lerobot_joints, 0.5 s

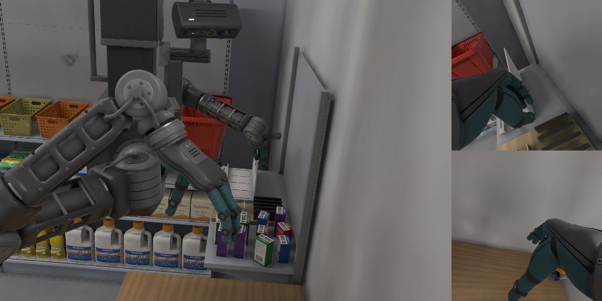R joints 94 136 -36 134 110 -99 32, 174 -491 564, 1 0 -100, 87 -49 1, 96, tips 15 -12 123, 21 106 124, 4 106 125, -13 107 122. L joints 50 87 -67 118 43 -86 126, 450 517 211, 20 -2 -98, -9 -100 0, 14, tips 15 -32 124, 24 -62 125, 6 -62 125, -10 -40 66. Torso joints 476. Base. Camera 152 -1132 953, 8 92 -38, 100 -6 7
{"right_j1.pos": 93.6, "right_j2.pos": 136.4, "right_j3.pos": -36.4, "right_j4.pos": 133.7, "right_j5.pos": 109.8, "right_j6.pos": -98.6, "right_j7.pos": 31.7, "right_grip.pos": 100, "right_thumb_x.pos": 14.9, "right_thumb_y.pos": -12.0, "right_thumb_z.pos": 123.1, "right_index_x.pos": 21.1, "right_index_y.pos": 105.6, "right_index_z.pos": 124.2, "right_middle_x.pos": 3.9, "right_middle_y.pos": 106.3, "right_middle_z.pos": 125.3, "right_ring_x.pos": -12.5, "right_ring_y.pos": 106.7, "right_ring_z.pos": 121.6, "left_j1.pos": 50.1, "left_j2.pos": 87.3, "left_j3.pos": -67.1, "left_j4.pos": 118.0, "left_j5.pos": 42.7, "left_j6.pos": -85.8, "left_j7.pos": 126.4, "left_grip.pos": 15, "left_thumb_x.pos": 14.8, "left_thumb_y.pos": -32.4, "left_thumb_z.pos": 124.1, "left_index_x.pos": 23.8, "left_index_y.pos": -61.9, "left_index_z.pos": 125.0, "left_middle_x.pos": 5.8, "left_middle_y.pos": -61.7, "left_middle_z.pos": 124.7, "left_ring_x.pos": -10.1, "left_ring_y.pos": -40.5, "left_ring_z.pos": 66.4, "t1.pos": 475.7, "forward.pos": 0.0, "left.pos": 0.0, "turn_left.pos": 0.0}

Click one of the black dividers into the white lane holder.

{"right_j1.pos": 93.6, "right_j2.pos": 136.4, "right_j3.pos": -36.4, "right_j4.pos": 133.7, "right_j5.pos": 109.8, "right_j6.pos": -98.6, "right_j7.pos": 31.7, "right_grip.pos": 100, "right_thumb_x.pos": 14.9, "right_thumb_y.pos": -12.0, "right_thumb_z.pos": 123.1, "right_index_x.pos": 21.1, "right_index_y.pos": 105.6, "right_index_z.pos": 124.3, "right_middle_x.pos": 3.9, "right_middle_y.pos": 106.3, "right_middle_z.pos": 125.3, "right_ring_x.pos": -12.6, "right_ring_y.pos": 106.7, "right_ring_z.pos": 121.6, "left_j1.pos": 43.5, "left_j2.pos": 76.8, "left_j3.pos": -70.7, "left_j4.pos": 104.3, "left_j5.pos": 34.1, "left_j6.pos": -77.6, "left_j7.pos": 129.9, "left_grip.pos": 15, "left_thumb_x.pos": 14.7, "left_thumb_y.pos": -32.2, "left_thumb_z.pos": 124.1, "left_index_x.pos": 23.8, "left_index_y.pos": -62.0, "left_index_z.pos": 125.1, "left_middle_x.pos": 5.8, "left_middle_y.pos": -61.8, "left_middle_z.pos": 124.8, "left_ring_x.pos": -10.1, "left_ring_y.pos": -40.5, "left_ring_z.pos": 66.5, "t1.pos": 475.8, "forward.pos": -0.1, "left.pos": -0.1, "turn_left.pos": 0.0}
